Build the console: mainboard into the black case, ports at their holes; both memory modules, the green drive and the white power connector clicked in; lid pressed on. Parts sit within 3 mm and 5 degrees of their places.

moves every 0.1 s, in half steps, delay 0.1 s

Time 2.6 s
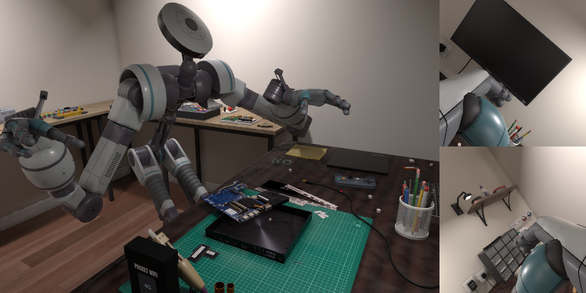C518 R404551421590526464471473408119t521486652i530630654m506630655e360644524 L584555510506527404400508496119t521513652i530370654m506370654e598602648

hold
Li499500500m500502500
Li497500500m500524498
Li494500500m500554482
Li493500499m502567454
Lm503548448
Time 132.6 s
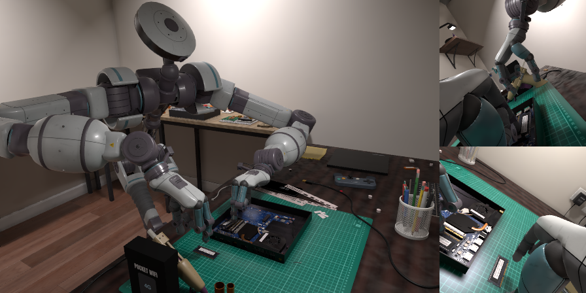C518 R478615427506600499584495446039t521517653i522598654m509555593e338546442 L507623458472580446537560571000t529445600i526440653m508446593e589592604

L500502503
L500502503i500502499
hold
Li500502499
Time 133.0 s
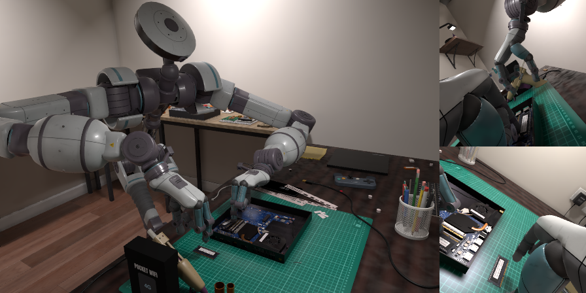C518 R478615427506600499584495446039t521517653i522598654m509555593e338546442 L507624459472580446537560571000t529445600i526440654m508446593e589592605

Li500503499
Li500502500
hold
L496494495i500502499
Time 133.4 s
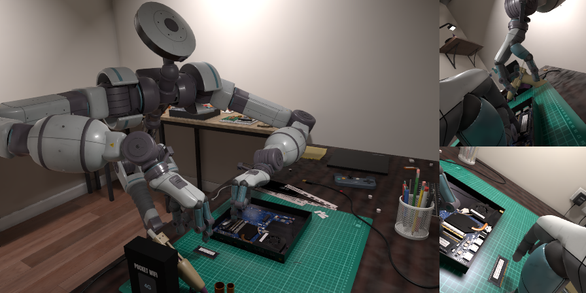C518 R478615427506600499584495446039t521517653i522598654m509555593e338546442 L507624459472580446537560571000t529445600i526440654m508446593e589592605

L491488489
L480486478i500501500
L475488469i500499501
L470490462
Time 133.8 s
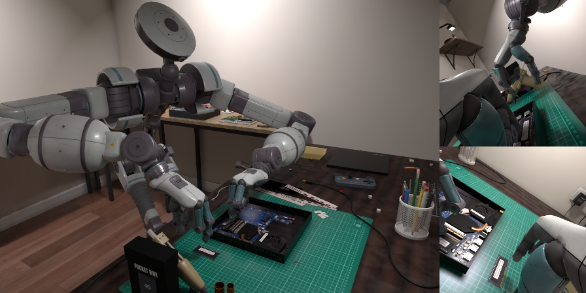C518 R478615427506600499584495446039t521517653i522598654m509555593e338546442 L504622456472580447537560571000t529446600i526441653m508446593e588593602

L471492464
L473496470
L480500478
L490504487
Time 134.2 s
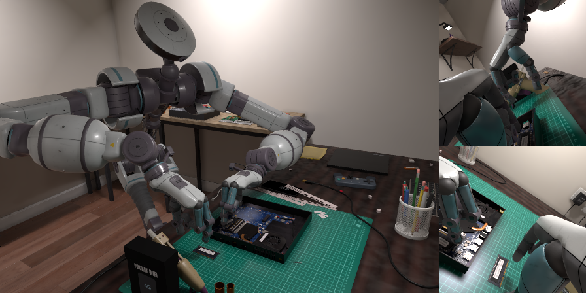C518 R478615427506600499584495446039t521517653i522598654m509555593e338546442 L499620450472580447537560571000t529446600i526440654m508446593e585597594

L496502495
hold
hold
hold
L502502499502500499500
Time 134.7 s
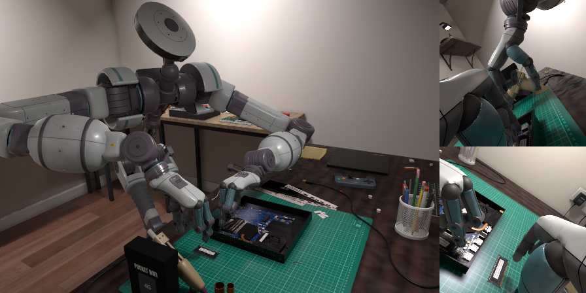C518 R478615427506600499584495446039t521517653i522598654m509555593e338546442 L498621449472580447537560571000t529446600i526440654m508446593e584598592

L502504499
L502504499
L500506500
L500506500
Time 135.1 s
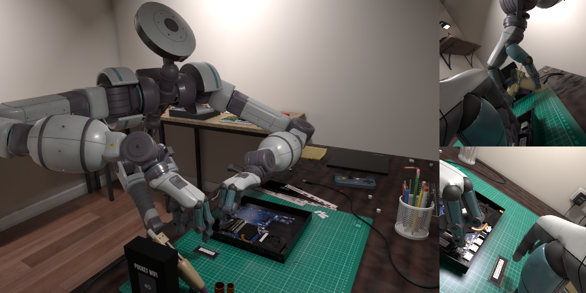C518 R478615427506600499584495446039t521517653i522598654m509555593e338546442 L498621449472580447537560571000t529446600i526440654m508446593e584598592

L500506500
L500504500
hold
hold
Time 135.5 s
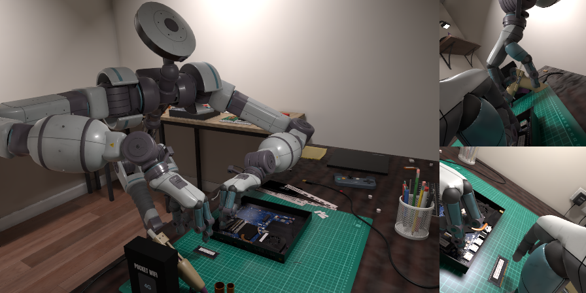C518 R478615427506600499584495446039t521517653i522598654m509555593e338546442 L498622449472580447537560571000t529446600i526440654m508446593e584599592

hold
L502502499
L503502498
hold
L504500499
hold
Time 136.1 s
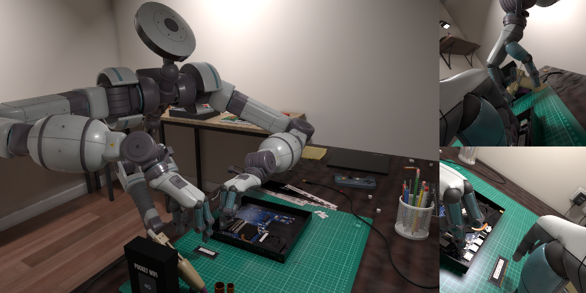C518 R478615427506600499584495446039t521517653i522598654m509555593e338546442 L498623448472580447537560571000t529446600i526440654m508446593e584598592

L504500499i500501500
L504502499
hold
hold
